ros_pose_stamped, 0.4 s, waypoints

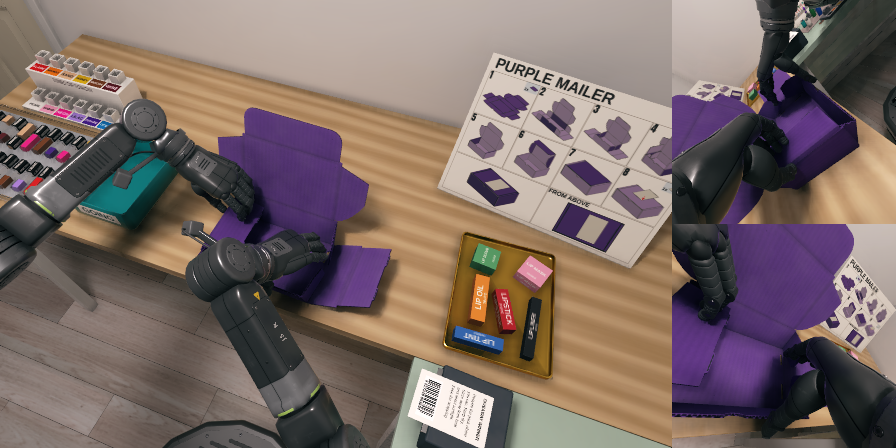R 460 -55 63, 10 -4 -99, 92 -37 11, 96, tips 12 -13 122, 21 102 126, 4 107 126, -13 107 121, -27 101 104. L 530 100 79, 8 -14 -99, 10 99 -13, 29, tips 15 -30 124, 20 -76 125, 4 -71 125, -12 -69 122, -28 -71 109. Base. Camera 132 -252 754, 54 18 -83, 34 -94 2
right_pose: {position: {x: 0.4599, y: -0.0550, z: 0.0625}, orientation: {x: 0.827, y: 0.560, z: 0.030, w: 0.045}}
right_gripper: {position: 0.0960}
right_thumb: {thumb_x: 0.0115, thumb_y: -0.0130, thumb_z: 0.1223}
right_index: {index_x: 0.0210, index_y: 0.1017, index_z: 0.1255}
right_middle: {middle_x: 0.0041, middle_y: 0.1067, middle_z: 0.1256}
right_ring: {ring_x: -0.0126, ring_y: 0.1069, ring_z: 0.1214}
right_little: {little_x: -0.0271, little_y: 0.1013, little_z: 0.1039}
left_pose: {position: {x: 0.5296, y: 0.1004, z: 0.0788}, orientation: {x: 0.046, y: 0.995, z: -0.069, w: 0.046}}
left_gripper: {position: 0.0286}
left_thumb: {thumb_x: 0.0154, thumb_y: -0.0297, thumb_z: 0.1240}
left_index: {index_x: 0.0203, index_y: -0.0759, index_z: 0.1253}
left_middle: {middle_x: 0.0037, middle_y: -0.0708, middle_z: 0.1245}
left_ring: {ring_x: -0.0120, ring_y: -0.0687, ring_z: 0.1218}
left_little: {little_x: -0.0277, little_y: -0.0712, little_z: 0.1093}
base: {forward: 0.0000, left: 0.0000, turn_left: 0.000}

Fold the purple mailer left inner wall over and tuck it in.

right_pose: {position: {x: 0.4603, y: -0.0470, z: 0.0508}, orientation: {x: 0.849, y: 0.526, z: 0.028, w: 0.046}}
right_gripper: {position: 0.0852}
right_thumb: {thumb_x: 0.0222, thumb_y: -0.0024, thumb_z: 0.1258}
right_index: {index_x: 0.0212, index_y: 0.1057, index_z: 0.1239}
right_middle: {middle_x: 0.0041, middle_y: 0.1067, middle_z: 0.1252}
right_ring: {ring_x: -0.0125, ring_y: 0.1067, ring_z: 0.1214}
right_little: {little_x: -0.0279, little_y: 0.1044, little_z: 0.1018}
left_pose: {position: {x: 0.5270, y: 0.1004, z: 0.0692}, orientation: {x: 0.049, y: 0.996, z: -0.064, w: 0.041}}
left_gripper: {position: 0.0248}
left_thumb: {thumb_x: 0.0154, thumb_y: -0.0324, thumb_z: 0.1236}
left_index: {index_x: 0.0211, index_y: -0.0741, index_z: 0.1254}
left_middle: {middle_x: 0.0040, middle_y: -0.0707, middle_z: 0.1250}
left_little: {little_x: -0.0276, little_y: -0.0717, little_z: 0.1093}
base: {forward: 0.0000, left: 0.0001, turn_left: 0.000}
